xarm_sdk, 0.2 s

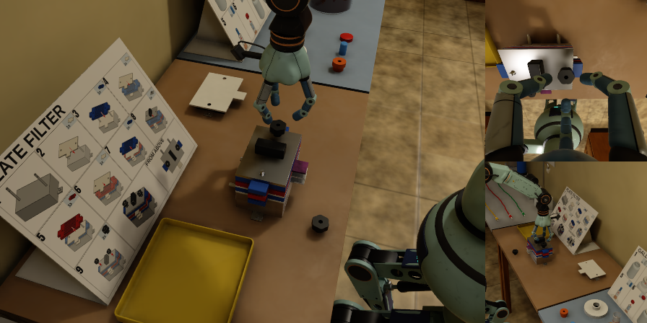R 382 12 169, 1 0 -100, -39 -92 0, 50, tips 0 -33 146, 29 16 146, -29 16 147. Camera 176 647 707, 29 -63 -72, -91 -42 0
arm.set_servo_cartesian([382.3, 12.2, 168.8, 180.0, -0.5, -23.2])
arm.set_gripper_position(301)
arm.move_thumb(0.0, -33.3, 146.2)
arm.move_index(29.1, 16.2, 146.3)
arm.move_middle(-28.6, 16.3, 146.6)

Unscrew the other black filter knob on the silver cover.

arm.set_servo_cartesian([384.0, 12.5, 158.3, 180.0, -0.5, -22.8])
arm.set_gripper_position(302)
arm.move_thumb(0.0, -33.4, 146.2)
arm.move_index(29.2, 16.2, 146.2)
arm.move_middle(-28.5, 15.9, 146.5)
